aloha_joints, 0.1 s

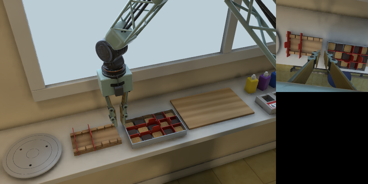R joints -35 43 99 -1 39 37, 683 460 98, -1 -2 -100, -1 -100 2, 20. Torso joints 107. Camera -145 655 873, 76 -26 -60, -33 -94 -1
[-0.618, 0.754, 1.719, -0.014, 0.683, 0.641, 0.11, 0.107]

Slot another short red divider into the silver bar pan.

[-0.661, 0.788, 1.639, 0.001, 0.715, 0.671, 0.11, 0.107]
